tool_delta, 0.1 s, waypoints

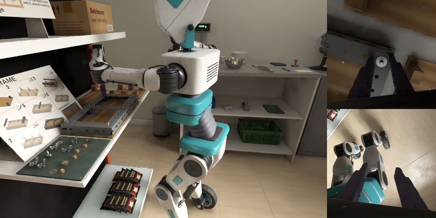R 124 328 1303, 15 96 -25, 86 0 50, 56. L -379 380 1127, 0 100 0, -29 -1 96, 32. Base. Camera 435, -1 40 92, 100 1 0

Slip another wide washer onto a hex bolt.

R500500500 L500500485501501499500
